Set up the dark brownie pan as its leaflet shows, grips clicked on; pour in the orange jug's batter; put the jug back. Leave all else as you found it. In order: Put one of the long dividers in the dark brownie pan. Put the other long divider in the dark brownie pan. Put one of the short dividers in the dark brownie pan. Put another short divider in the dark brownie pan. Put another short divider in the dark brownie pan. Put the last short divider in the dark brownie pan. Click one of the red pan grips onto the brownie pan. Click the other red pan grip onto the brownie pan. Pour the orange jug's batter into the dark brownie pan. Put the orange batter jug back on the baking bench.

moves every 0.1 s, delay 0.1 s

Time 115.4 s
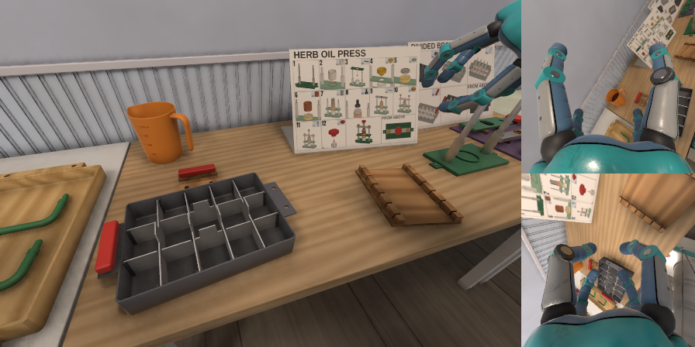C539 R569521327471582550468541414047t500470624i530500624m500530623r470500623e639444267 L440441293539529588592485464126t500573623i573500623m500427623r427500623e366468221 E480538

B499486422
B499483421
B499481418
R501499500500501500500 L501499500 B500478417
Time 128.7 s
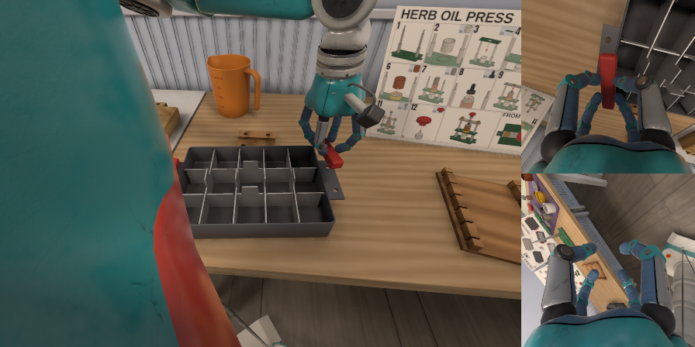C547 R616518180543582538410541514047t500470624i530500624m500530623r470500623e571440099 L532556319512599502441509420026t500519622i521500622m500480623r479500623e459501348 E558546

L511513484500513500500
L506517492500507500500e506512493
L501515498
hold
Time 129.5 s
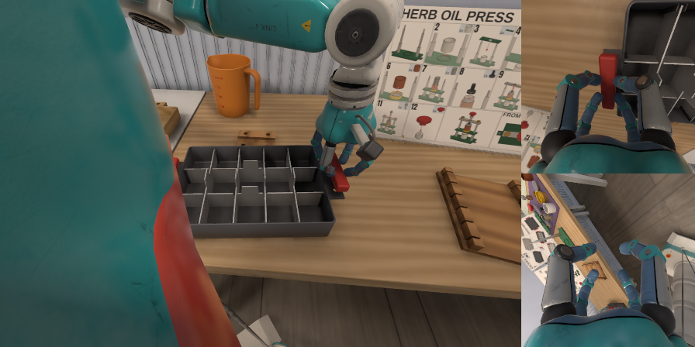C547 R616518180543582538410541513047t500470624i530500624m500530623r470500623e571440099 L535563315512599500431509428026t500519622i521500622m500480623r479500623e462506346 E558546

hold
hold
L499499500501500498500
L498500501502501497500
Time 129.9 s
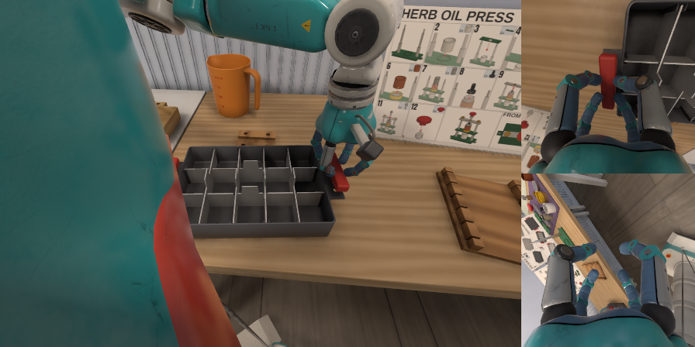C547 R616518180542582538410541514047t500470624i530500624m500530623r470500623e571440099 L535563315513599501431510428026t500519622i521500622m500480623r479500623e462506346 E558546

L497500501502501496500
L498500501501500496500
L499499500501500497500
hold
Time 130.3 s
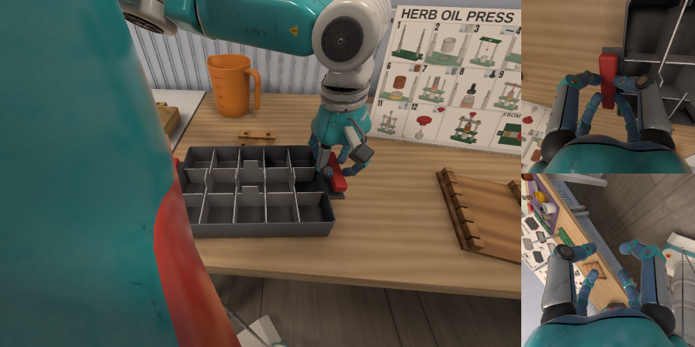C547 R616518180543582538410541513047t500470624i530500624m500530623r470500623e571440099 L534563316519598503431515429026t500519622i521500622m500480623r479500623e459506346 E558546

hold
hold
hold
L499500500
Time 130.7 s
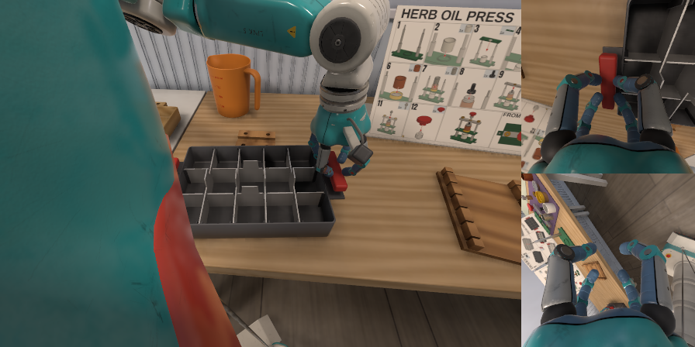C547 R616518180543582538410541513047t500470624i530500624m500530623r470500623e571440099 L534563316519598503431515429026t500519622i521500622m500480623r479500623e459506346 E558546

L500500500499500500500
L500501500
L500502500
L499503499
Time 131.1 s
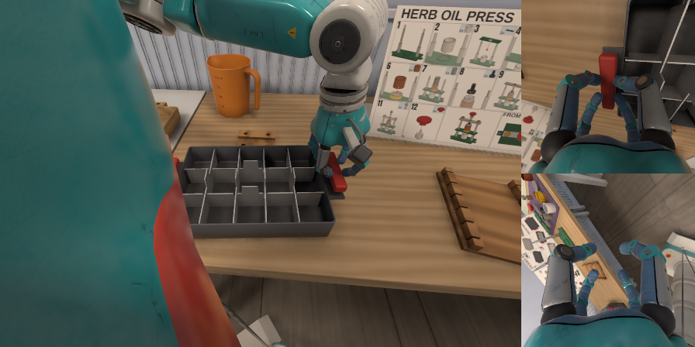C547 R616518180543582538410541513047t500470624i530500624m500530623r470500623e571440099 L534564316519598502431515429026t500519622i521500622m500480623r479500623e459506346 E558546

L499503499
L499503500
L499504500
L499505500
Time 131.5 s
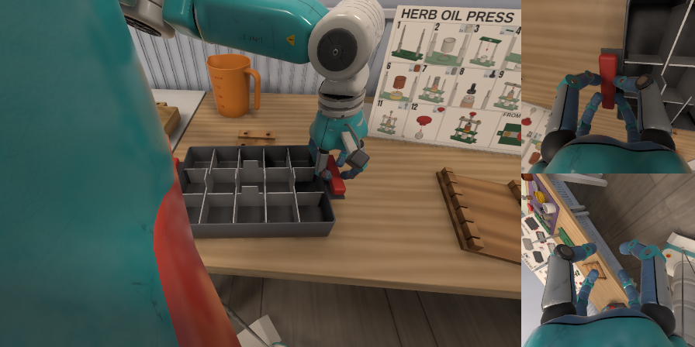C547 R616518180542582538410541514047t500470624i530500624m500530623r470500623e571440099 L534566316519598502431515429026t500519622i521500622m500480623r479500623e459507345 E558546

L499506500
L499507500
L499508500
hold
